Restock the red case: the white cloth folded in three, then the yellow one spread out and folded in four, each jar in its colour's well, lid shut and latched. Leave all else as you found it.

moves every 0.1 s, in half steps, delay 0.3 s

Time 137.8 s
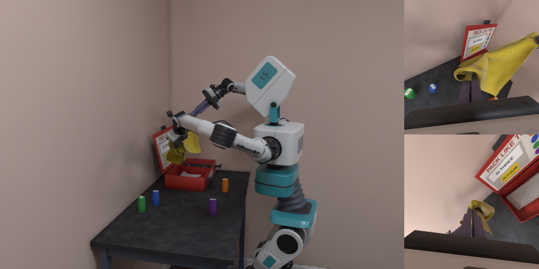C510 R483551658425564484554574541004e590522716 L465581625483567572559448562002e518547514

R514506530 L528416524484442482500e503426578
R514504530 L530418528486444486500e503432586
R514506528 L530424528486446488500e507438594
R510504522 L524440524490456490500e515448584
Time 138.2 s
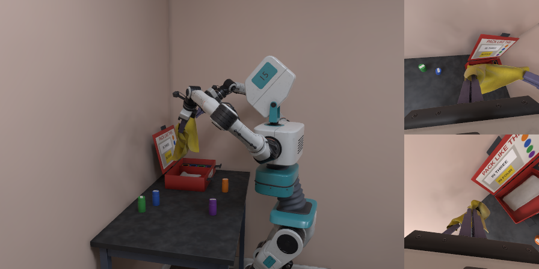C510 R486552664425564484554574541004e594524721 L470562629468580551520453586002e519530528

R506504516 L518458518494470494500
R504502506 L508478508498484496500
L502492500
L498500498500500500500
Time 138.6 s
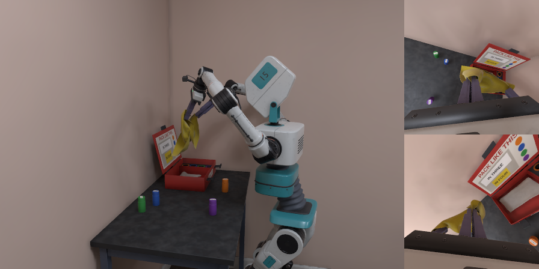C510 R488553670425564484554573541004e597526725 L476549634460586532487461591002e521519545

hold
hold
B500500503
B500500511
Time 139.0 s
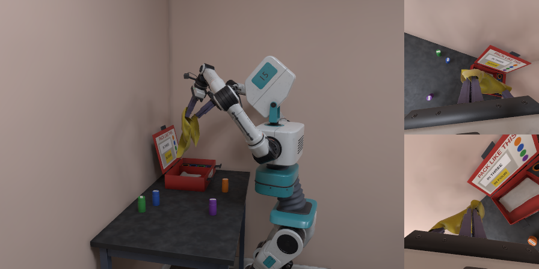C510 R489553670425564484554573541004e597526725 L476548634460586531485461591002e522518546

L500500500 B500500522
L500500498 B500500533
R498500498 L500500498500498500500 B500500542
L500500498 B500500551
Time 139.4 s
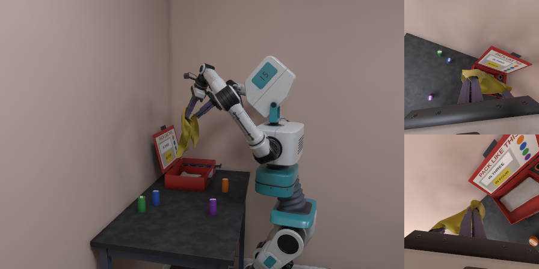C510 R487553666426564482553573543004e593526725 L475548630459586529482461590002e524518544

B500500559
L500500498 B500500566
R500498498 B500500571
B500500575
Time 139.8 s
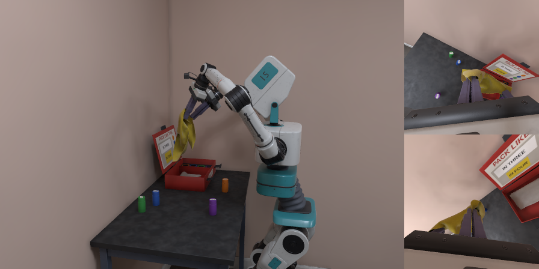C510 R480553647429564471546573550004e576526721 L474548610455586522468461586002e536518532

B500500577
B500500578
B500500577
B500500575
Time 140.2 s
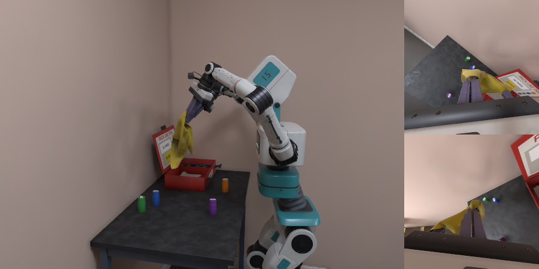C510 R476553618438564456534573559004e553526712 L479548580451586512449461577002e556518518

B500500571
B500500566
B500500559
B500500552
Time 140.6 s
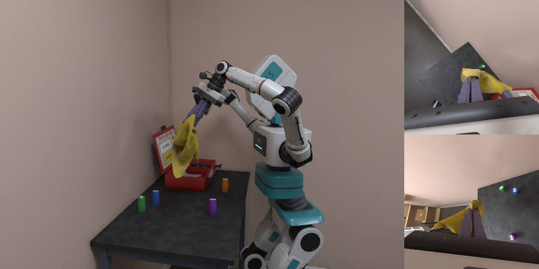C510 R478553588450564442519573565004e531526697 L490548552450586500433461563002e579518510

B500500543
R500500502 B500500533
B500500523
R498500502 L498500502 B500500512
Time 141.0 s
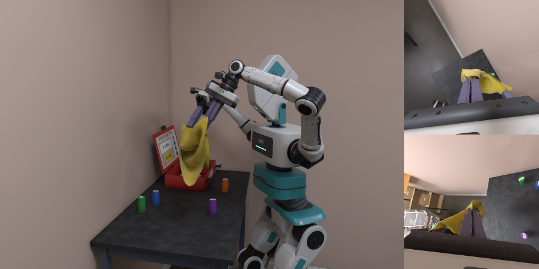C510 R484553567459564435508573568004e519526684 L501548534450586492424461552002e596518507

R498500502 L498500504
hold
R500500502
hold
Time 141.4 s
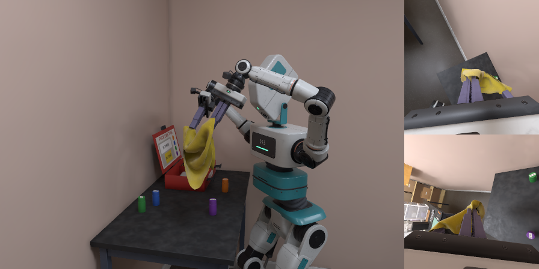C510 R486553562462564433505573568004e516526680 L505548529451586490421461548002e601518507

hold
hold
hold
hold
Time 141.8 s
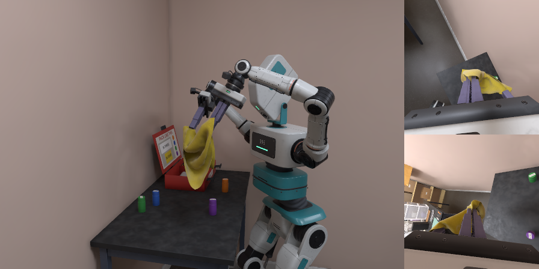C510 R486553563462564433505573568004e516526681 L504548530451586490422461548002e600518507

hold
hold
hold
hold
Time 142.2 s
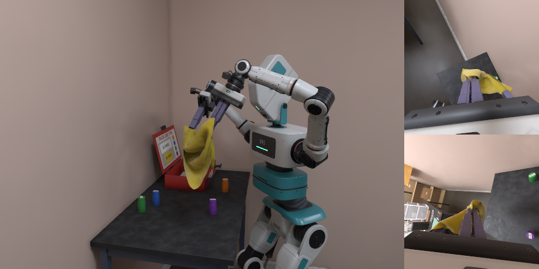C510 R486553563462564433505573568004e516526681 L504548530451586490422461548002e600518507

hold
R498500504 L498492500
R496500510500500500510 L494488504
R494498514500500500508 L472498522502500500500
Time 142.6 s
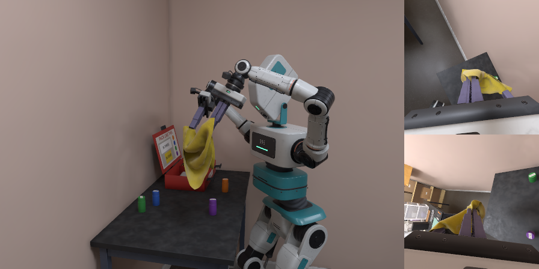C510 R486553563462564433505573568004e516526681 L504548530451586490422461548002e600518507

R494498514500500500524 L448508536506502500500
R494496512 L438510541506502500500
R494494510500500500540 L446504534504502502500
R494488520500500500527 L470500520
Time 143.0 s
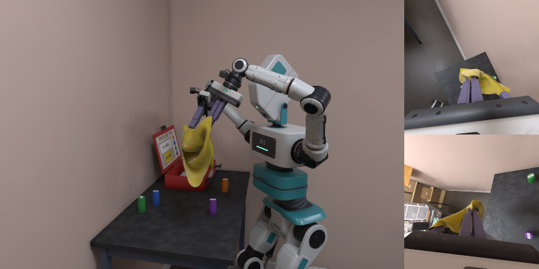C510 R485552565462564433505574568004e516527683 L499547534451587492422460548002e595517510

R490486530500498502520 L492498506502500502500
R484492542500490506500
R480510548498482512507 L500500500
R484542542496466522500
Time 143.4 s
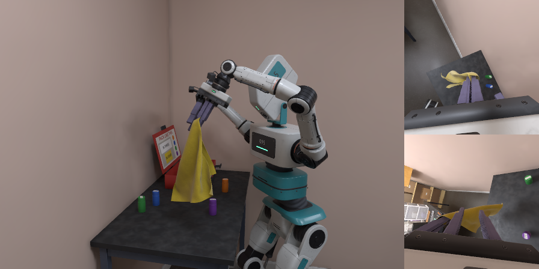C510 R483550570462564433504574568060e516528686 L491548539451587494422459548002e588517514

R492570528494452532503
R496588520492446538500
R498594516490444542500
R500590516488448542500
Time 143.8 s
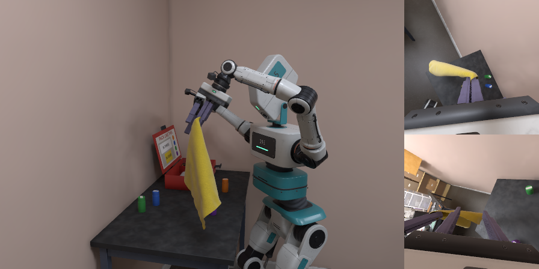C510 R480558578470556423476574563070e512543701 L491548539450587495422459547002e588517514

R500584516486454542500
R500576514486458540500
R500572514484464540500
R500570514484466538500
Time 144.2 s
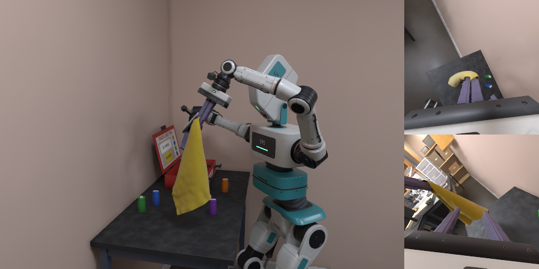C510 R480578582487542410434564539070e511565712 L491548539450587495422459547002e588517514

R500570514482468538500
R498570514480470540500
R500572514480472540500e506560500
R502574514476472542500
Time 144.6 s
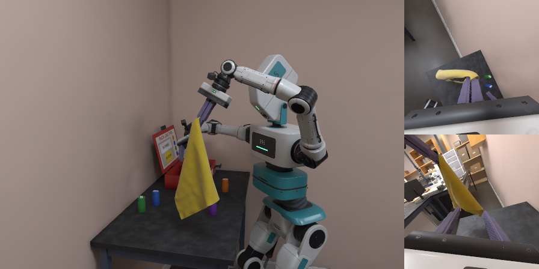C510 R480593585501529404411544512070e513581716 L491548539450587495422459547002e588517514

R500576516472472544500
R500564516476476538500
R502546510484484526500
R502524504492492514500
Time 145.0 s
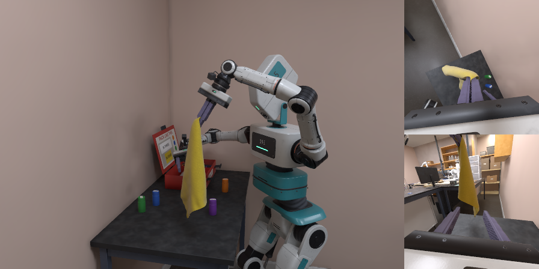C510 R480609588515514402402514487070e514596715 L491548539450587495422459547002e588517514

hold
hold
hold
hold
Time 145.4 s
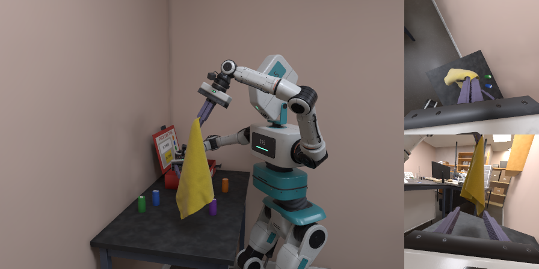C510 R480615590521508403402500479070e514602712 L491548539450587494422459547002e588517514

hold
hold
hold
hold
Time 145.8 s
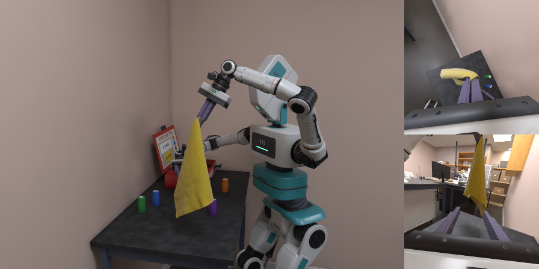C510 R480615590521508403402500479070e514601712 L491548539450587494422459547002e588517514

hold
hold
hold
hold
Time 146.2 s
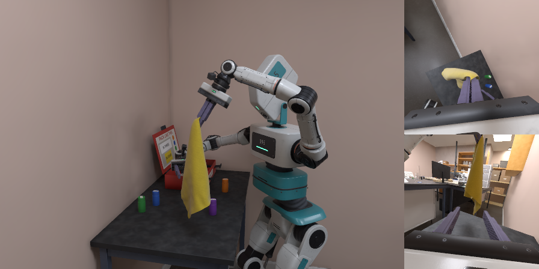C510 R480615590521509403402500479070e514601712 L491548539450587494422459547002e588517514

hold
hold
hold
hold
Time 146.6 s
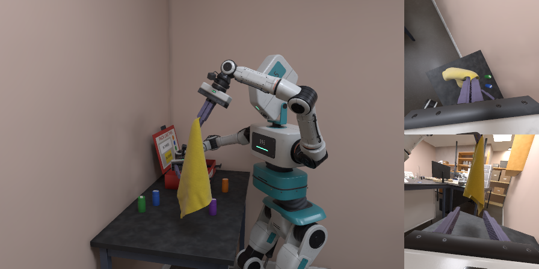C510 R480615590521509403402500479070e514601712 L491548539450587494422459547002e588517514

hold
hold
hold
hold
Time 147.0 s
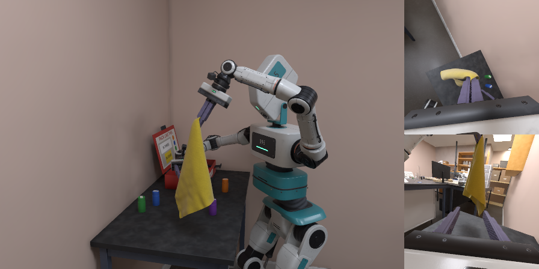C510 R480615590521509403402500479070e514601712 L491548539450587494422459547002e588517514

hold
hold
hold
hold
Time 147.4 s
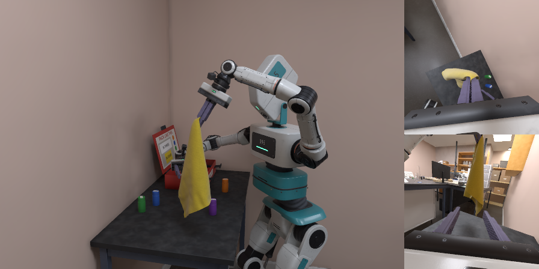C510 R480615590521509403402500479070e514601712 L491548539450587494422459547002e588517514

hold
hold
hold
hold
